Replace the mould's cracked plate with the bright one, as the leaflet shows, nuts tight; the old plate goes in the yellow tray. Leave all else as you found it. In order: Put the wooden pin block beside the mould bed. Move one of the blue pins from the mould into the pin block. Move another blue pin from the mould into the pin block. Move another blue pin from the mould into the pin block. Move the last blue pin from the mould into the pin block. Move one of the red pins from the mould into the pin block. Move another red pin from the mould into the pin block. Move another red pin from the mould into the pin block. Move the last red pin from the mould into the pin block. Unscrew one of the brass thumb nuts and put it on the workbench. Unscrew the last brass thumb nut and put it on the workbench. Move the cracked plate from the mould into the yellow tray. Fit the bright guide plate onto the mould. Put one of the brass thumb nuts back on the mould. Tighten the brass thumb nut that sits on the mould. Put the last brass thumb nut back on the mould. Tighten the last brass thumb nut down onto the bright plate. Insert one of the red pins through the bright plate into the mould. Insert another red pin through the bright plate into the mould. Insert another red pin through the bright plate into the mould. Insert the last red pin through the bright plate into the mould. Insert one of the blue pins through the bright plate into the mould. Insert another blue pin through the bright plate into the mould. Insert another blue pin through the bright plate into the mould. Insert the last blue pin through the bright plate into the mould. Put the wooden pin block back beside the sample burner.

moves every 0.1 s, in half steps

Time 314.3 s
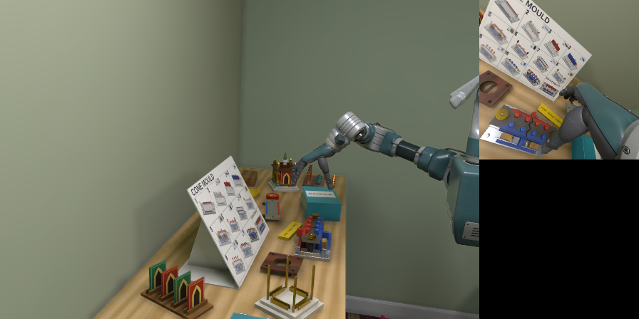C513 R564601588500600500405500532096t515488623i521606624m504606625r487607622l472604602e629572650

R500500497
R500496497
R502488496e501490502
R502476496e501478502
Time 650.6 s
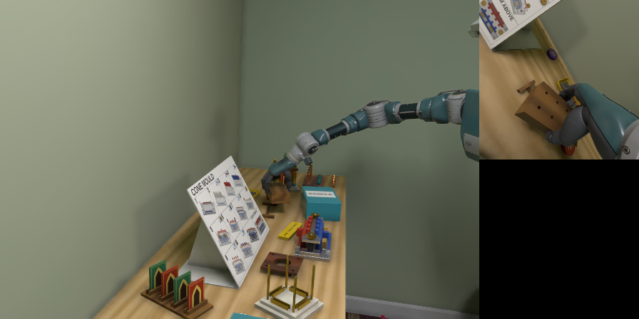C513 R544632666498598521401500488066t515506624i524587625m506587625r490543556l478542551e643555685

hold
hold
hold
B504496497
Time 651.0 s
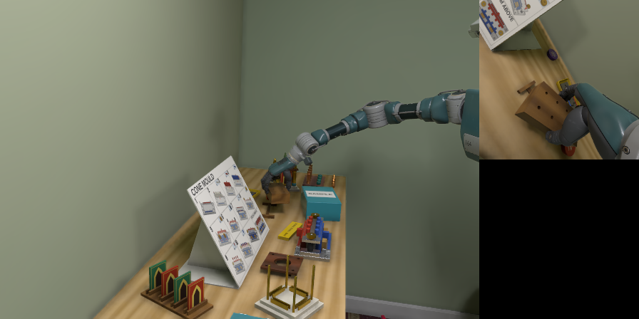C513 R543632666498598521401500488066t515506624i524587625m506587625r490543556l478542551e643555685

B512489493
B522481487
B531473482
B538466477
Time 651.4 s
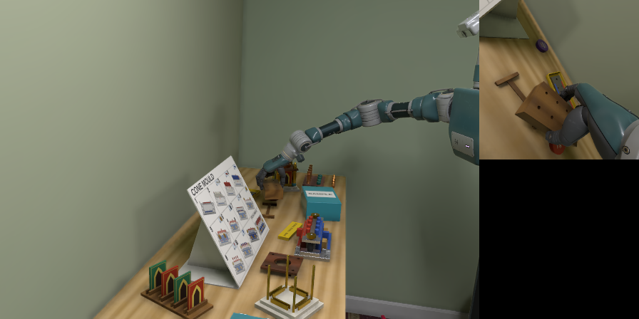C513 R537632681498598521400500492066t515506624i524587625m506587625r490543556l478542551e638555693

B543460474
B547457471
B549454469
B550453468
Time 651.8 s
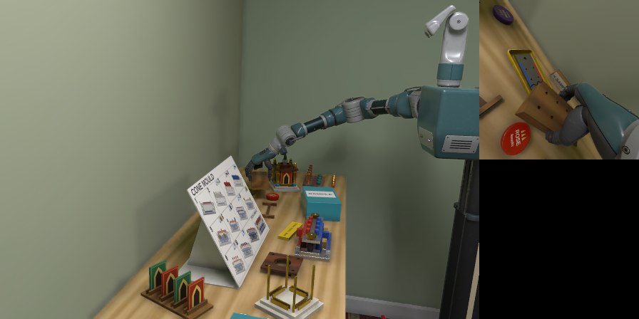C513 R527632714500598521400500500066t515506624i524587625m506587625r490543556l478542551e629555716

B550453469
B548456471
B544460473
B539465476
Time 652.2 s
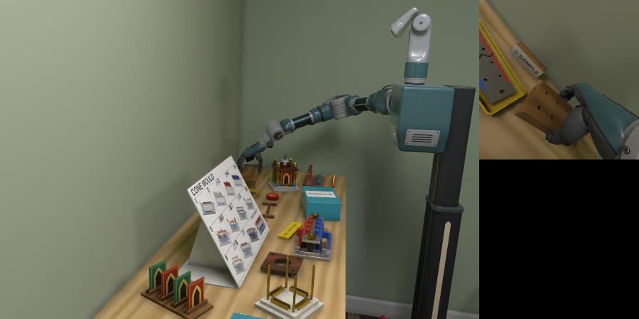C513 R519632747502598520400500509066t515506624i524587625m506587625r490543556l478542551e621555742

B533470479
B525477484
B516485490
B507494496
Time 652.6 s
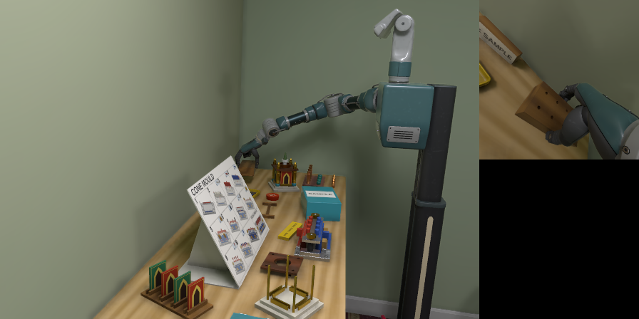C513 R516632763503598520401500513066t515506624i524587625m506587625r490543556l478542551e618555756

hold
hold
hold
hold
